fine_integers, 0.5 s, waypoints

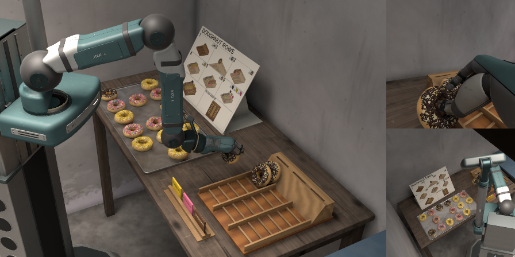R 574 260 888, 38 58 -72, 92 -15 36, 13, tips 14 28 124, 15 65 126, 7 45 64. Base. Camera 836 -1047 1903, -25 78 -57, 95 31 1
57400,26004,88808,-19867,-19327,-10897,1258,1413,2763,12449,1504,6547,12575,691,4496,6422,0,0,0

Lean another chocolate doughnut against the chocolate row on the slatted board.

65666,20292,87992,-20884,-16794,-13260,0,1613,3363,12249,1593,5883,12434,690,4505,6423,-2,1,6
